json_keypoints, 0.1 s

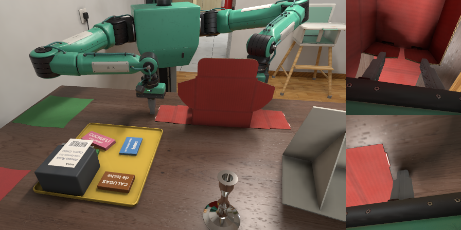R 457 -148 12, 0 0 -100, -37 -93 0, 0. L 594 216 82, 0 -1 -100, -93 36 -1, 66. Base. Camera 1264 -242 504, -82 18 -54, 23 97 -2
{"right": {"points": [457.3, -147.8, 132.0, 460.6, -138.7, 12.0, 453.2, -157.3, 12.0]}, "left": {"points": [593.6, 216.2, 201.6, 554.2, 231.2, 81.3, 634.0, 200.0, 81.8]}, "base": [0.0, 0.0, 0.000]}

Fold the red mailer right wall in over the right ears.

{"right": {"points": [457.9, -147.7, 130.1, 461.3, -138.5, 10.0, 453.9, -157.1, 10.1]}, "left": {"points": [592.1, 217.3, 193.9, 552.2, 231.9, 73.7, 632.4, 200.8, 74.1]}}
